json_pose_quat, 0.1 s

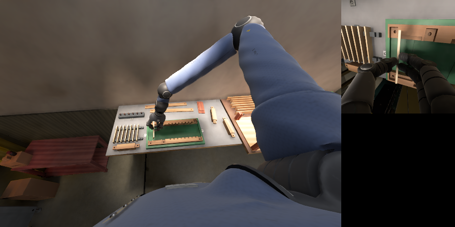R 619 -24 86, 4 28 -96, -16 -94 -29, 0, tips 0 -13 176, 15 10 177, -15 10 178. Base. Head -15 50. Camera 133 -26 837, 61 -16 -78, -26 -97 0
{"arm": {"position": [0.619, -0.024, 0.086], "rotation": [0.145, -0.986, 0.082, -0.009], "gripper": 0.000, "thumb": [0.000, -0.013, 0.176], "index": [0.015, 0.010, 0.177], "middle": [-0.015, 0.010, 0.178]}, "base": [0.000, 0.000, 0.000], "head": [-0.264, 0.881]}

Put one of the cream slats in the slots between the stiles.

{"arm": {"position": [0.607, -0.067, 0.088], "rotation": [0.194, -0.978, 0.082, -0.009], "thumb": [0.000, 0.010, 0.163], "index": [0.015, -0.007, 0.169], "middle": [-0.015, -0.008, 0.170]}}
